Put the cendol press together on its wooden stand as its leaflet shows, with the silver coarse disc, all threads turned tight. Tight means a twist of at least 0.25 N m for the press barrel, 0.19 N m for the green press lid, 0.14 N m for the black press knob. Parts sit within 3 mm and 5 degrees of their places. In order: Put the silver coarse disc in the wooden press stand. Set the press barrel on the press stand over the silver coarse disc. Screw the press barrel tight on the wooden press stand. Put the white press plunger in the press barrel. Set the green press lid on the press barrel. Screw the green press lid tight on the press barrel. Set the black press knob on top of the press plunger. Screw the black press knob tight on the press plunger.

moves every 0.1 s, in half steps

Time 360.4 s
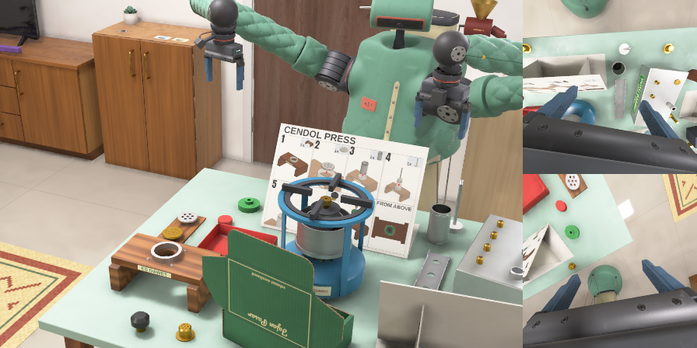C527 R476663723500600500422500562110e455626847 L618663640500600500578500438110e738634671

R501498503 L501496503
R501494503 L500494504
R500486504e499492490 L500484504e489484496
R498474503e499478490 L500472504e489470496
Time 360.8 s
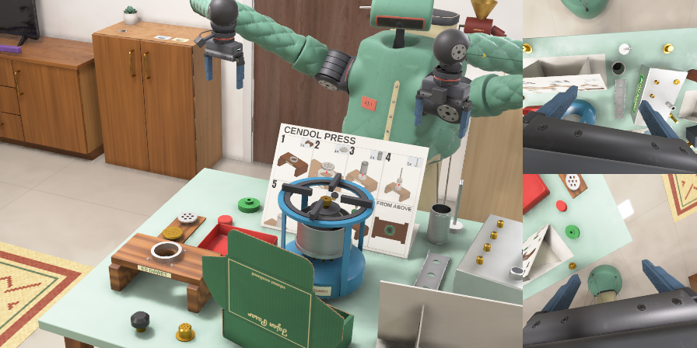C527 R476661723500600500422500562110e455625847 L618661640500600500578500438110e738633671

R500462504e497466489 L500462504e490460494
R501454503e498462487 L501454503e490456494
R501444503e500458488 L499444502e487450495
R501448503e500458488 L499446502e487452495
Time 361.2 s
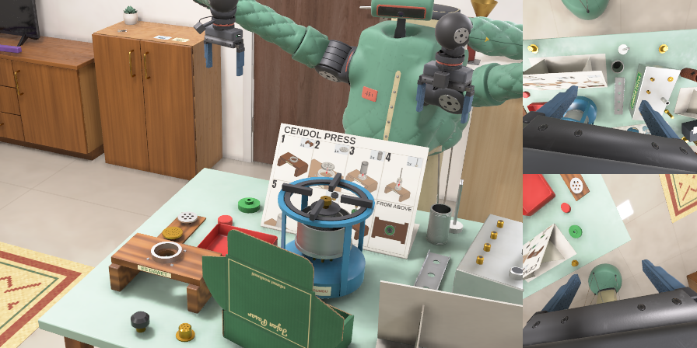C527 R476650723500600500422500562110e455616847 L618651640500600500578500438110e738624671

R500456504e500462488 L500454504e489454496
R498458503e500464488 L501456503e489456496
R498458503e497464489 L501458503e490458494
R501458503e497462489 L500458504e490456494
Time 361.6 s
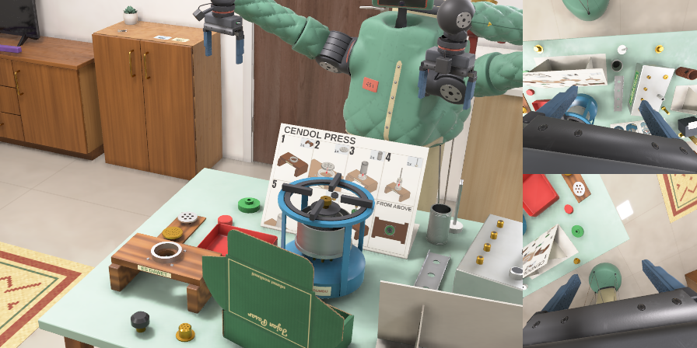C527 R476641723500600500422500562110e456607847 L618642640500600500578500438110e737615671

R501454503e500458488 L500452504e489452496
R500458504e500462488 L500456504e489456496
R500458504e497464489 L501458503e489458496
R501460503e498464487 L499458502e490458494
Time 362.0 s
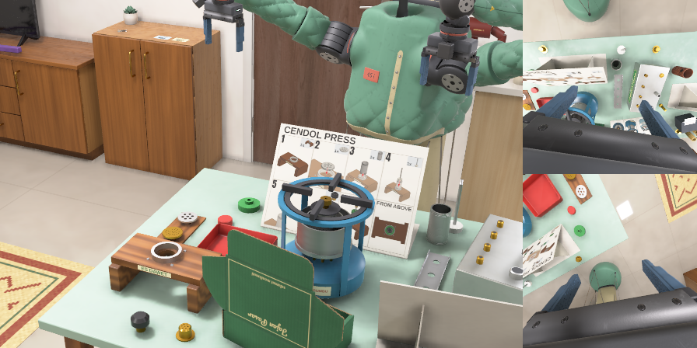C527 R476632723500600500422500562110e456598847 L618633640500600500578500438110e738606672

R501458503e498462487 L498458503e488456493
R500458504e497462489 L500458504e489456496
R500458504e497464489 L501456503e489456496
R500458504e498462487 L500456504e489456496
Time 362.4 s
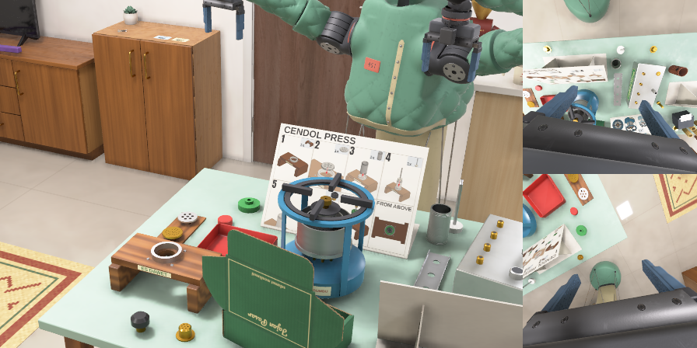C527 R476623723500600500422500562110e455589847 L618624639500600500578500438110e738597671

R501458503e498462487 L500458504e489454496
R501468503e497466489 L500466504e490458494
R500478504e497476489 L501476503e490470494
Re497490489
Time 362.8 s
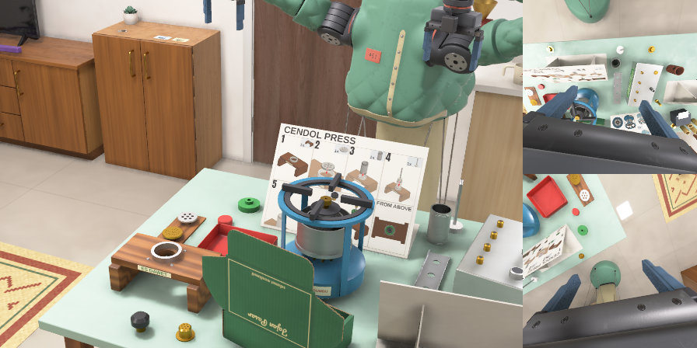C527 R476618723500600500422500562110e455581847 L618618639500600500578500438110e738589671

L500496504
hold
hold
hold
hold
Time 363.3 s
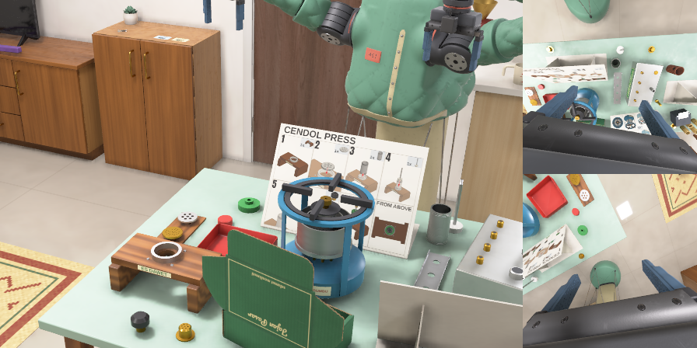C527 R476618723500600500422500562110e455581847 L618618640500600500578500438110e738589671

B502498501
B507493503
B512489505
B516485506
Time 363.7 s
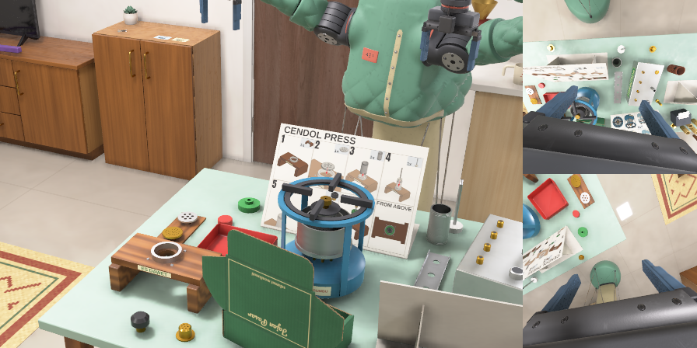C527 R472617721500600500421500561110e451581845 L615618639500600500579500439110e735588672

B520480508
R498498503 B524476510
B528473511
B531471512
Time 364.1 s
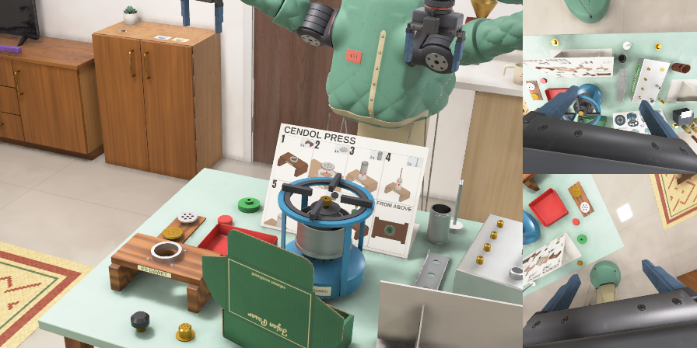C527 R461618715500600500420500559110e436581838 L606618637500600500581500441110e725588673

B534468514
B535466514
B536465515
B538464515
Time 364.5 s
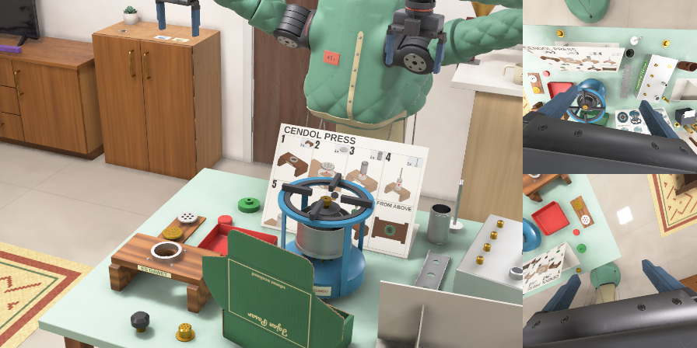C527 R443618703500600500417500555110e415581826 L592618632500600500583500445110e711588674

B537465514
B536466514
B534467514
B532469513
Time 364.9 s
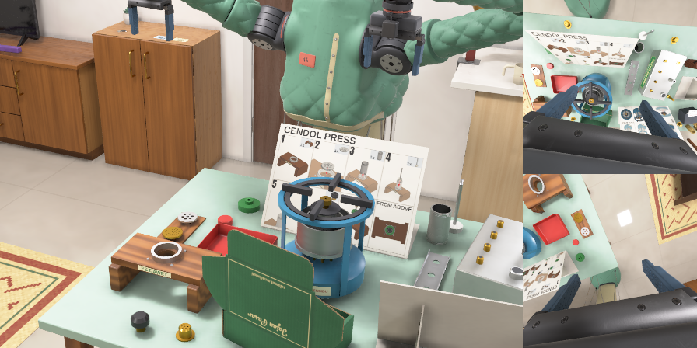C527 R427618692500600500414500552110e393581814 L579618627500600500586500449110e696589674

B531471512
B527474511
B523478510
B520481508
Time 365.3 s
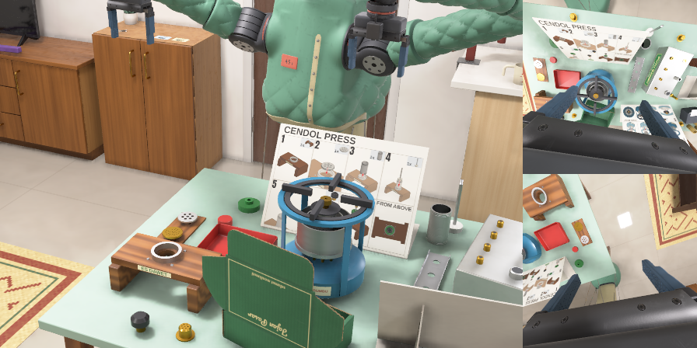C527 R416618683500600500413500549110e377581803 L570618623500600500587500451110e685589674

B515485506
B510490504
hold
hold
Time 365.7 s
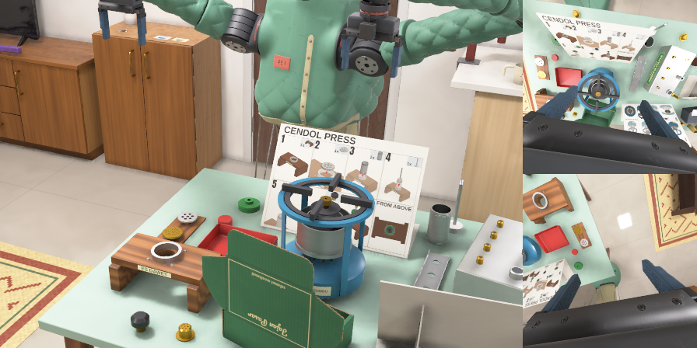C527 R412618680500600500412500548110e371581799 L566618622500600500588500452110e680589674

hold
hold
hold
hold
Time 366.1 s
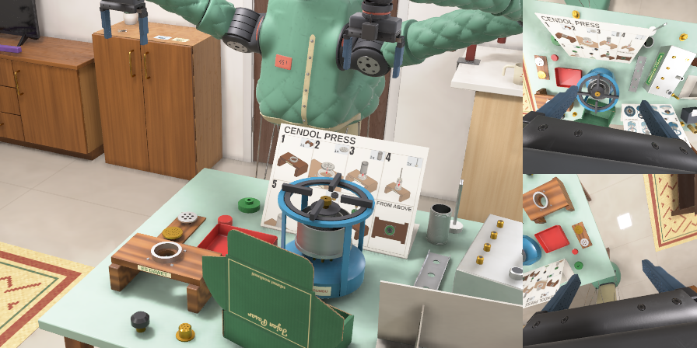C527 R413617680500600500412500548110e371581799 L567618622500600500588500452110e680589674

hold
hold
hold
hold
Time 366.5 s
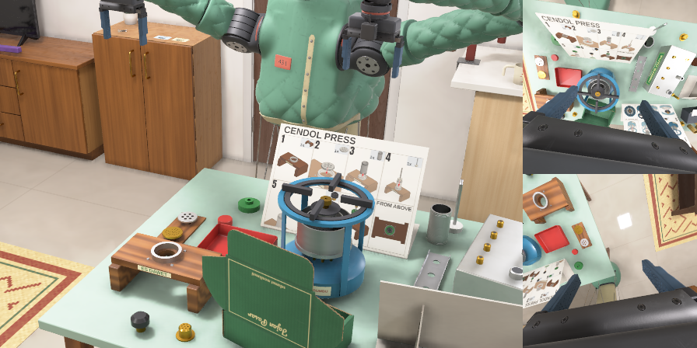C527 R413618680500600500412500548110e371581799 L567618622500600500588500452110e680589674

hold
R499502502
R502510501
R509526496
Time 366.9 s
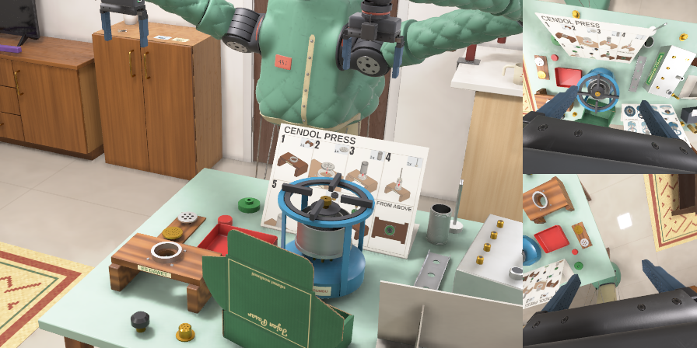C527 R413619680500600500412500548110e371582799 L567618622500600500588500452110e680589674

R519546492500500500493
R530572485500498500500e498518464
R537590480500498500495e498522457
R541600478e498528450
